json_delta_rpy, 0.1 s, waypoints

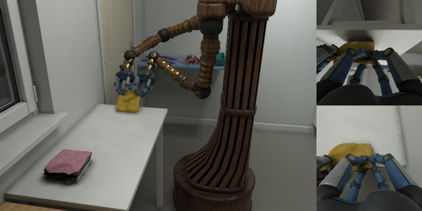R 645 94 892, 5 65 -76, 69 -57 -45, 4, tips 0 -15 179, 12 -1 175, 0 9 176, -14 4 178. L 516 96 893, 20 63 -75, -71 -43 -55, 8, tips 0 13 176, 14 3 177, -2 -14 178, -12 0 177. Base. Camera 80 1759 1521, 17 -91 -38, -98 -18 -1

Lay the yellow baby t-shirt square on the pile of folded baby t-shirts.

{"right": {"position": {"x": -0.1, "y": 11.6, "z": 13.9}, "rotation": {"roll": -5.5, "pitch": -0.1, "yaw": -0.4}, "grip": 0.00, "thumb": {"thumb_x": 0.0, "thumb_y": 14.6, "thumb_z": -8.4}, "index": {"index_x": -12.0, "index_y": 0.9, "index_z": -7.6}, "middle": {"middle_x": 0.2, "middle_y": -14.0, "middle_z": -8.8}, "ring": {"ring_x": 19.6, "ring_y": -4.3, "ring_z": -11.9}}, "left": {"position": {"x": -0.5, "y": 11.6, "z": 12.3}, "rotation": {"roll": -5.2, "pitch": -0.1, "yaw": 0.0}, "grip": 0.00, "thumb": {"thumb_x": 0.0, "thumb_y": -8.9, "thumb_z": -5.3}, "index": {"index_x": -16.1, "index_y": -3.0, "index_z": -10.3}, "middle": {"middle_x": 1.6, "middle_y": 19.7, "middle_z": -12.1}, "ring": {"ring_x": 17.2, "ring_y": -0.2, "ring_z": -10.2}}, "base": {"forward": 0.0, "left": 0.3, "turn_left": 0.0}}
